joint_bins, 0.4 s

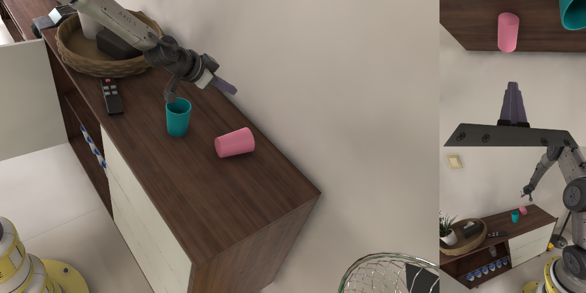R joints 15 29 17 87 -54 -8 49, 647 -145 504, 78 -10 -61, 12 99 0, 0. Camera 132 -703 1089, 47 51 -72, 81 -57 13

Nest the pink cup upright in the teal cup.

128 138 117 126 194 134 64 147
